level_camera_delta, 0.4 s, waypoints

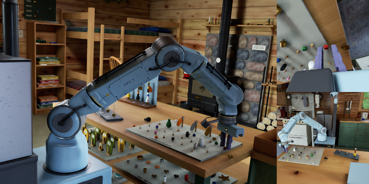R 361 402 1090, 0 100 -1, 45 0 -89, 21. Base. Camera 432, 1 19 98, 100 -6 0

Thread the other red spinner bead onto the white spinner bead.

R501507499500500500500 B500500500
